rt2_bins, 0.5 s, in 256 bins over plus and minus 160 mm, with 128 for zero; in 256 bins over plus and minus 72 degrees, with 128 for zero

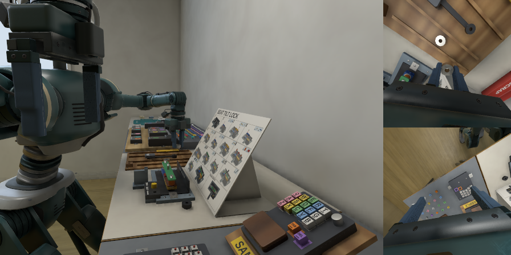R 334 -448 298, 0 0 -100, 0 100 0, 110. L 361 309 97, 0 0 -100, 74 67 0, 27. Base. Camera 518 -736 332, -9 99 -15, 100 9 1

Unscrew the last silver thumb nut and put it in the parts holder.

0 128 128 128 128 128 128 0 125 148 77 129 129 92 255 128 128 128
